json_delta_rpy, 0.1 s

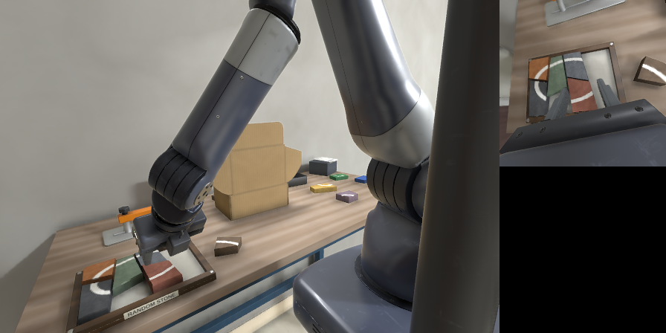R 305 372 69, 59 16 -79, 27 -96 0, 55. Base. Camera -143 374 322, 89 -40 -21, -41 -91 -5

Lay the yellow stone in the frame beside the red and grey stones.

{"arm": {"position": {"x": 6.8, "y": -18.3, "z": 12.9}, "grip": 0.87}}
